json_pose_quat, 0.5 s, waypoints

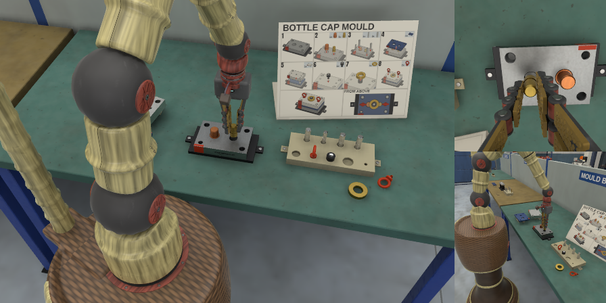R 495 106 955, 0 -1 -100, -41 91 -1, 18. Base. Camera -202 -402 1807, 53 40 -75, 59 -81 -2
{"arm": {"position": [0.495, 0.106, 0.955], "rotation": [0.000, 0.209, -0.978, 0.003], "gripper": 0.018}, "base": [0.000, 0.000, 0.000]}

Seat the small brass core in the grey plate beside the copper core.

{"arm": {"position": [0.495, 0.107, 0.949], "rotation": [0.000, 0.205, -0.979, -0.001], "gripper": 0.000}}
